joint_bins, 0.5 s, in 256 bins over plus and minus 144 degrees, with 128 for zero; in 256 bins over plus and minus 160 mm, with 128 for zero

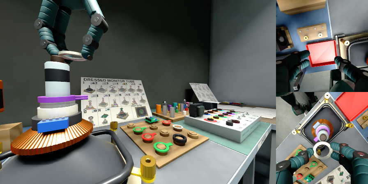R joints 144 34 -74 97 118 -93 25, 365 83 264, 0 0 -100, 31 95 0, 35, tips 0 -26 145, 12 26 147, -12 26 147. L joints 131 111 -78 131 -62 99 -30, 345 333 228, 0 0 -100, 17 -99 0, 53, tips 0 36 145, 12 -34 146, -12 -35 147. Torso joints 365. Base. Head -7 2. Camera 183 -11 197, 99 -12 -4, -12 -99 0

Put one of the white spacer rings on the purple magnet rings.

129 126 128 130 128 129 131 41 128 128 128 128 128 128 128 128 128 128 128 128 128 128 128 128 109 128 128 128 128 128 128 128 128 128 128 128 128 128 128 128
